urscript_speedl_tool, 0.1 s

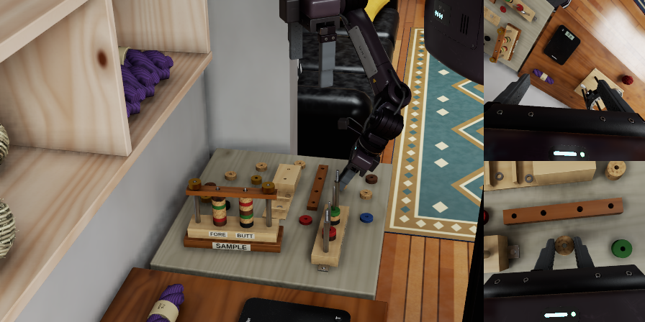R 224 984 1561, -48 87 13, 25 0 97, 30. L 90 428 1023, 0 100 0, 30 0 -95, 110. Base. Camera 1014, -2 50 86, 100 4 0

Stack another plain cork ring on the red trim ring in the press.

speedl(in_tool([0.023, -0.164, -0.158, 0.00, 0.00, 0.00]), a=5) # right
rq_move(255) # right
speedl(in_tool([0.000, 0.000, 0.000, 0.00, 0.00, 0.00]), a=5) # left
rq_move(0) # left
set_base([0.000, 0.000, 0.00])
